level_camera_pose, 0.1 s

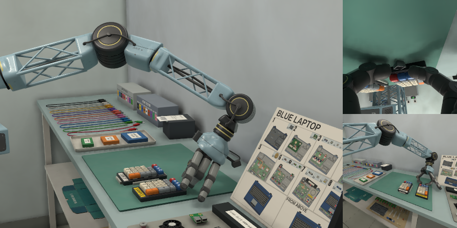R 39 541 1345, -59 79 -15, 7 -13 -99, 28, tips 0 -27 158, 30 124 157, 0 24 160, -30 125 157. Camera 561, 0 24 97, 100 1 0
R510635586441579485507487401028t500500500i500500500m500500500r500500500

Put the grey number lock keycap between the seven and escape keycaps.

R510636586441579486507487401027
